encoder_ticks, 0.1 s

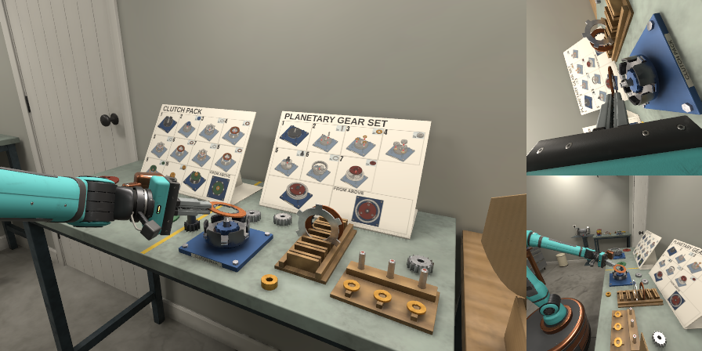R joints -19 -16 132 -92 47 21, 620 20 107, 83 -49 -28, -25 14 -96, 3. Camera 104 -405 406, 83 45 -32, 47 -88 -1
1832,1870,3551,1002,2581,2287,3

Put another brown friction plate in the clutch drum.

1830,1875,3557,987,2590,2310,0
